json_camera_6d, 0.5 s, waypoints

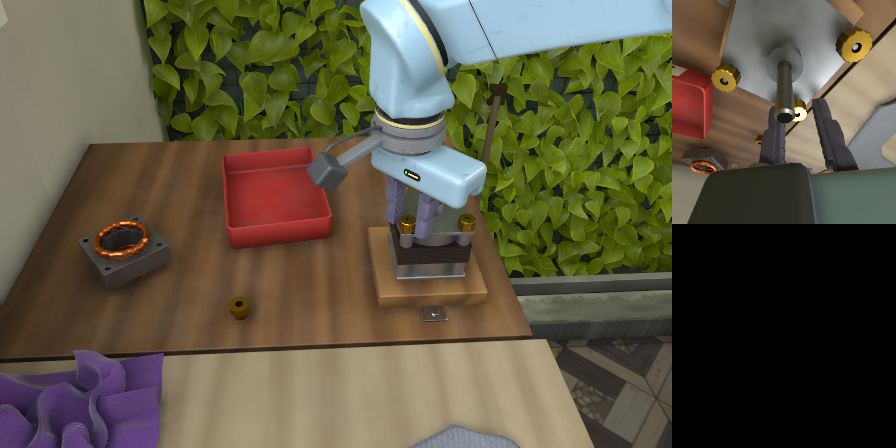R 66 -12 580, -1 77 63, 72 44 -53, 26. Camera 463, 1 -77 -63
{"arm": {"position": [0.066, -0.012, 0.580], "rotation": [0.689, -0.454, 0.565, 0.725, 0.439, -0.531], "gripper": 0.026}}

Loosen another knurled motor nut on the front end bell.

{"arm": {"position": [0.079, -0.013, 0.583], "rotation": [0.930, 0.237, -0.282, -0.368, 0.583, -0.724], "gripper": 0.026}}
